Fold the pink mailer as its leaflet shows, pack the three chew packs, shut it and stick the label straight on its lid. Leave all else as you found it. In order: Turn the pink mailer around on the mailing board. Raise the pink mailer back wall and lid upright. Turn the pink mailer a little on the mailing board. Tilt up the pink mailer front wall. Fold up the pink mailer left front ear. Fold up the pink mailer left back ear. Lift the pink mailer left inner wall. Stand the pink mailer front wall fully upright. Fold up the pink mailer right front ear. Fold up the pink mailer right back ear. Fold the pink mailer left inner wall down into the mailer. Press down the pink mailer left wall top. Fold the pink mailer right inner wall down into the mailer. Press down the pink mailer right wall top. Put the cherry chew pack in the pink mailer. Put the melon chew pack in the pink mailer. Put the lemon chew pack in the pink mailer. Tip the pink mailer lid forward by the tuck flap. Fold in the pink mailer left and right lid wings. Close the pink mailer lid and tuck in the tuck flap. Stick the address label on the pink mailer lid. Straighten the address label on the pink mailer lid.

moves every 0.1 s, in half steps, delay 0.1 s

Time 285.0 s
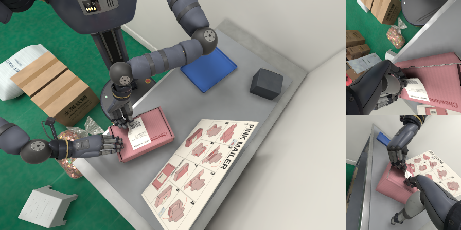C570 R444675275529596501591472531096t515488623i521606624m504606626r487607622l472603603e346606299 L467667296534562430569432474000t515455623i521446625m504448624r488450621l473449609e533620360

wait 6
Rm501493501
hold
hold
hold
Rm501494501
hold
hold
hold
hold
hold
Rm501493502
hold
hold
hold
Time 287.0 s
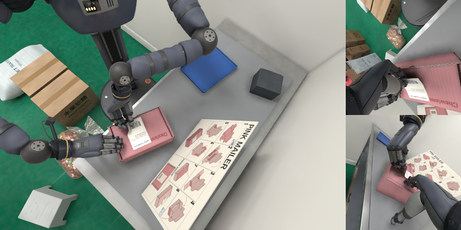C570 R444675275529596501591472530096t515488623i521606624m504606625r487607622l472603603e346606299 L467667296534562430569432474000t515455623i521446625m504448624r488450621l473449609e533620360

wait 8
R507488502494500502500e502484496
R518470503487502498500e497476497
R538468501478504493500m500499500 L500502500
R552484505472504490500m499505499
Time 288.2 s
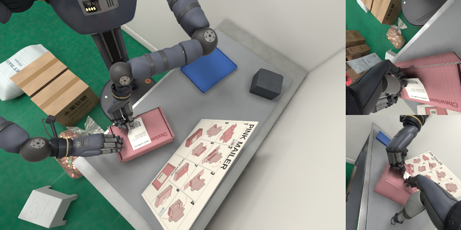C570 R447671275531595495591472531096t515488623i521606624m505600627r487607622l472603603e345603299 L467667296534562430569432474000t515455623i521446625m504448624r488450621l473449609e533620360

R563496505474504488500
R561504502479504489500m499504499
R540516500488502492500
R516526500 Lt504491496i499511495
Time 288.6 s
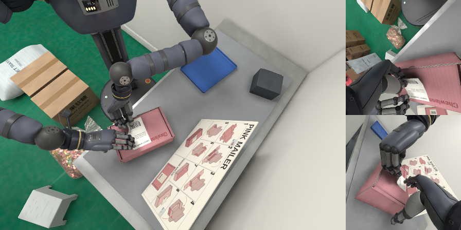C570 R460670275537590479590471533096t515488623i521606624m504606626r487607622l472603603e351605296 L467668296534562430569433474000t515455623i521446625m504448624r488450621l473449609e533620360

R503526500
R500522503
R500520503
R501520501i500499501
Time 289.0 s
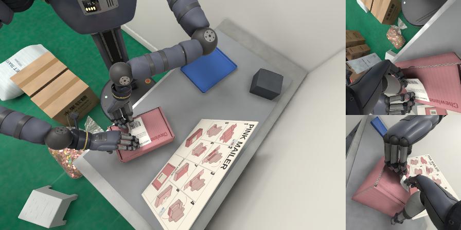C570 R461675275538590478589470533096t515488623i521607623m504606625r487607622l472603603e352609297 L466668296534562430569432474000t515456623i520447625m504449624r488450621l473449609e533620360

R500518500500500503500e509498495
Rm501500500e507492493
Ri502496501
Ri502495502m501498501
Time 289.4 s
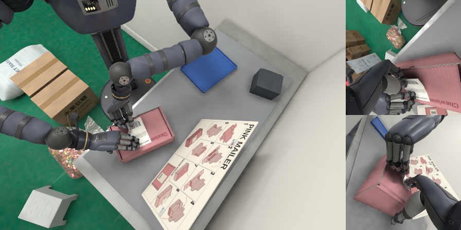C570 R461676275540589478589469533096t515488623i520609623m503608625r487607622l472603603e351609297 L466668296534562430569432474000t515456623i520447624m504449624r488450621l473449609e533620360

R501514501i503495502
Ri503494502m501498501
Ri503494502
Ri503494502m502498500
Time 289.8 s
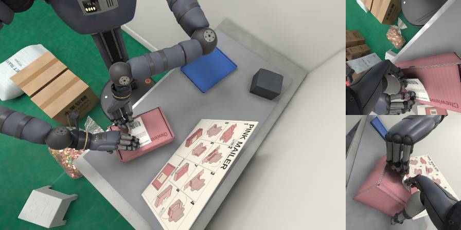C570 R461676275540589478589468533096t515488623i520608623m504607625r487607622l472603603e351610297 L466667296534562430569432474000t515456623i520447624m504449624r488450621l473449609e533620360

Ri503493502
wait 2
Ri502491503
Ri502489504
Ri502487504
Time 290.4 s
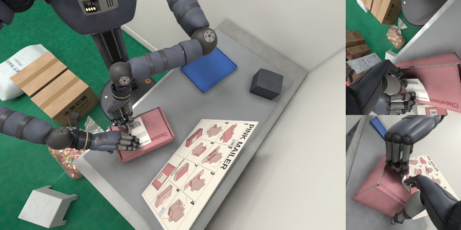C570 R461676275540589478589468533096t515488623i521607623m504606625r487607622l472603603e352609297 L466668296534562430569432474000t515456623i520447624m504449624r488450621l473449609e533620360

Ri502486504m500499501
Rm499500500
Ri502486503m499501500
hold
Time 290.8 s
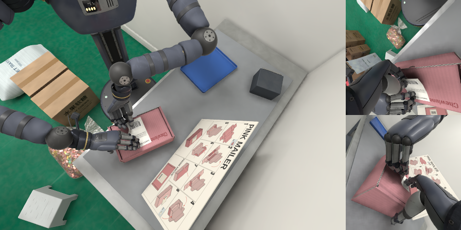C570 R461675275540589478589468533096t515488623i521605624m505606626r487607622l472603603e352609297 L466667296534562430569432474000t515456623i520447624m504449624r488450621l473449609e533620360

hold
hold
hold
Ri502486504
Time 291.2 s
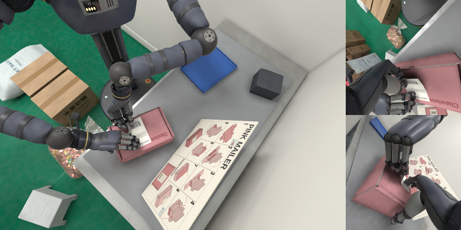C570 R461675275540589478589468533096t515488623i521605624m504606625r487607622l472603603e352609297 L466668296534562430569432474000t515456623i520447624m504449624r488450621l473449609e533620360

hold
Ri503486503
hold
Ri503487503
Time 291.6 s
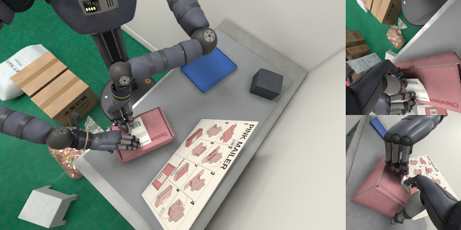C570 R461675275540589478589468533096t515488623i521604624m504606625r487607622l472603603e352609297 L466667296534562430569432474000t515456623i520447625m504449624r488450621l473449609e533620360

L501500499
Ri503486504
Ri503487503
hold
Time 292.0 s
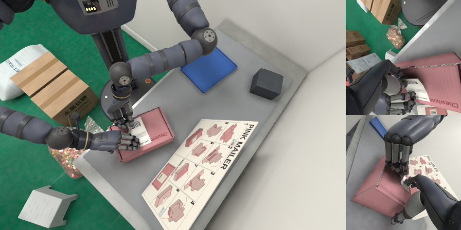C570 R461675275540589478589468533096t515488623i521605624m504606625r487607622l472603603e352609297 L466667296534562430569432474000t515456623i520447624m504449624r488450621l473449609e533620360

hold
hold
R497522500
R497524500i502486504 Lt503492497i500507497m500501500
R497528500 L503500497t501497499i500503499m500501500
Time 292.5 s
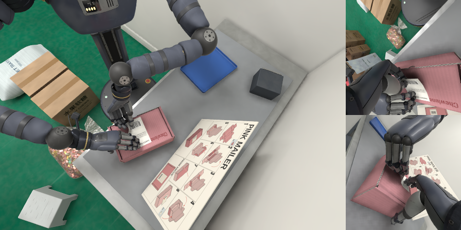C570 R461675275541589478589468533096t515488623i521605624m504606625r487607622l472603603e352610297 L466667296535562430569432474000t515456623i520447625m504449624r488450621l473449609e533620360

R497530500 L504498499t500501500i500499500m500499500r500499500l500499500
L506498498t500502500i500498500m500498500r500497500l500497500
L506498498t500504500i500497500m500496500r500496500l500496500
R499528499i504485504 L507498496t500505500i500496500m500495500r500495500l500495500
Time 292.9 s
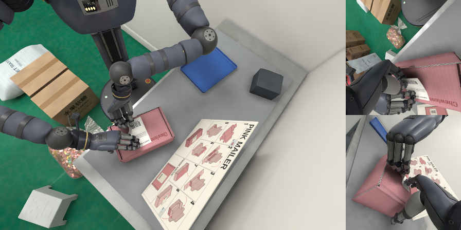C570 R461676275541588478588467533096t515488623i520606624m504606625r487607622l472603603e351611298 L467667296534562430569432474000t515458623i520444625m504447624r488448621l473446609e533620360

L507498496t500508501i500493500m500492500r500492500l500490500
Lt500508501i501492500m500493501r500492500
L504498496i501493500r500492500l500493500
Ri505485504 L501498501t500504501i501495500l500496500
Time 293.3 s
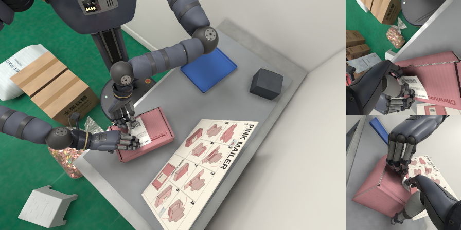C570 R461676275542588478588467533096t515488623i520606624m504606625r487607622l472603603e351611298 L468666296535562430569432474014t515467624i521436625m504438625r488439621l473437609e534619360

L497500505i501496501
L494502511m500499500
L492502512501500501500i500499500
L494500511
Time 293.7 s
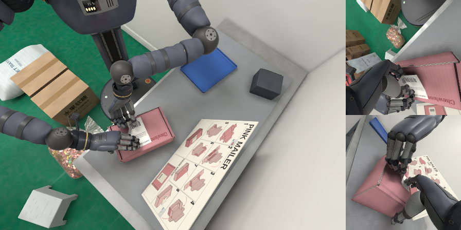C570 R461676275542588478588466533096t515488623i521606624m504606625r487607622l472603603e351611298 L468666297535562430569432475018t515469624i521434626m504437625r488437621l473434609e534619360

Li500501500
hold
Li500501500
Li500502500
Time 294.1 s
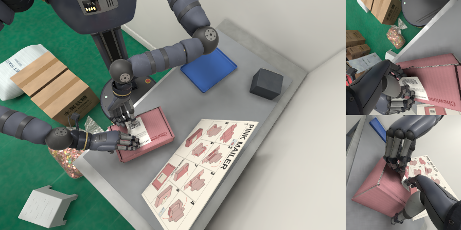C570 R461676275542588478588466533096t515488623i521606624m504606625r487607622l472603603e351611298 L467666298535562430569433474018t515469624i521435626m504437625r488436621l473434609e534619360

hold
Li500502500
hold
hold
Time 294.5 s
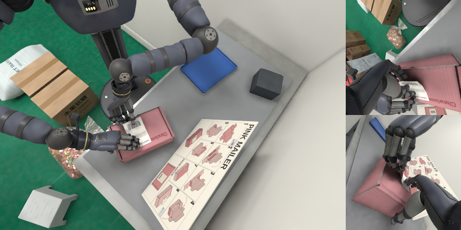C570 R461676275542588478588466533096t515488623i521606624m504606625r487607622l472603603e351611298 L467666298534562430569433474017t515469624i521437626m504437625r488436621l473434609e534620360

hold
hold
hold
hold
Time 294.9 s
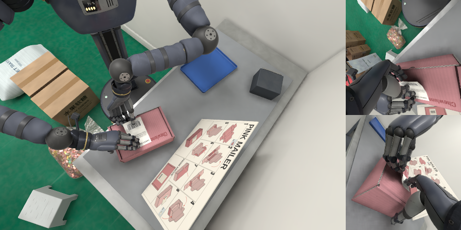C570 R461676275542588478588466533096t515488623i521606624m504606625r487607622l472603603e351611298 L467666298534562430569433474017t515469624i521437626m504437625r488436621l473434609e534620360

hold
hold
hold
hold
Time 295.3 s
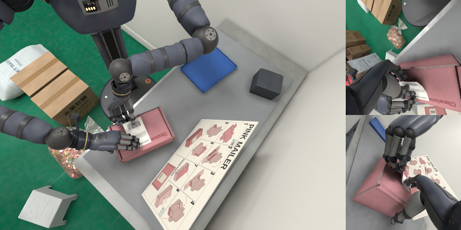C570 R461676275542588478588466533096t515488623i521606624m504606625r487607622l472603603e351611298 L467666298534562430569433474017t515469624i521437626m504437625r488436621l473434609e534620360

hold
hold
Ri503485504
hold
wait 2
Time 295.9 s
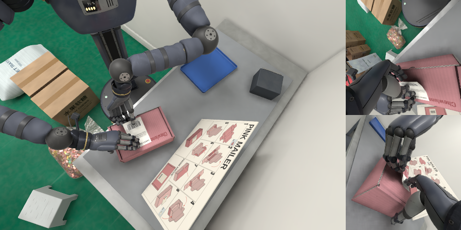C570 R461676275542588478588467533096t515488623i521606624m504606625r487607622l472603603e351611298 L467666298534562430569433474017t515469624i521437626m504437625r488436621l473434609e534619360

hold
hold
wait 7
L500502500
L498502504
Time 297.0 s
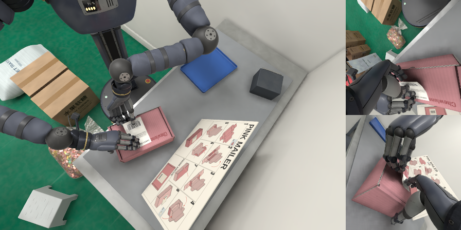C570 R461676275542588478588467533096t515488623i521606624m504606625r487607622l472603603e351611298 L467666298534562430569433474017t515469624i521437626m504437625r488436621l473434609e534619360

L498502507
L498502507
L498502507
L498502507
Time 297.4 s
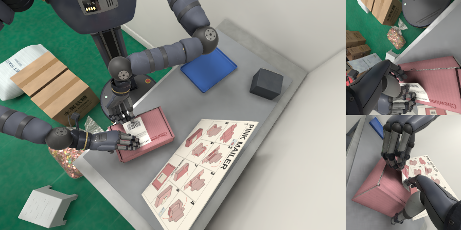C570 R461676275542588478588467533096t515488623i521606624m504606625r487607622l472603603e351611298 L466666300534562430569433474017t515469624i521437626m504437625r488436621l473434609e534620361

hold
L501502499
hold
Ri504485504
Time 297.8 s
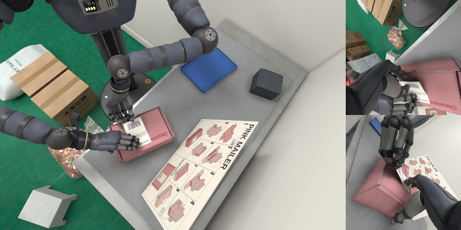C570 R461676275542588478588467533096t515488623i521606624m504606625r487607622l472603603e351611298 L465666301534562430569433474017t515469624i521437626m504437625r488436621l473434609e534620361

hold
hold
L503502495
hold
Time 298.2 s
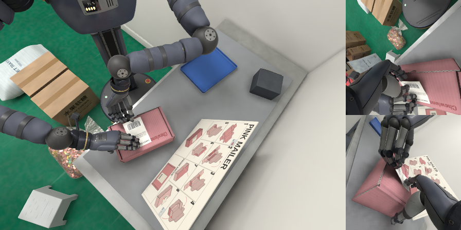C570 R461676275542588478588467533096t515488623i521606624m504606625r487607622l472603603e351611298 L465666301534562430569433474017t515469624i521437626m504437625r488436621l473434609e534620361

L503502495
hold
hold
hold
